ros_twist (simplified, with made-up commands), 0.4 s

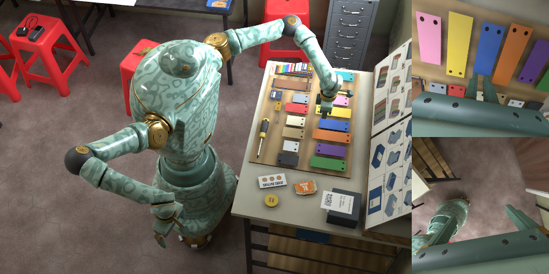R 317 -474 228, 0 0 -100, 0 -100 0, 110. L 543 336 76, -1 0 -100, 29 -96 0, 13. Base. Camera 871 -901 1701, -36 45 -82, 85 51 -9

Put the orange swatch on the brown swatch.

right_twist: {linear: {x: 0.000, y: 0.000, z: 0.000}, angular: {x: 0.00, y: 0.00, z: 0.00}}
right_gripper: {position: 0.110}
left_twist: {linear: {x: 0.131, y: -0.112, z: -0.023}, angular: {x: 0.01, y: 0.00, z: 0.00}}
left_gripper: {position: 0.013}
cmd_vel: {linear: {x: 0.000, y: 0.000}, angular: {z: 0.000}}
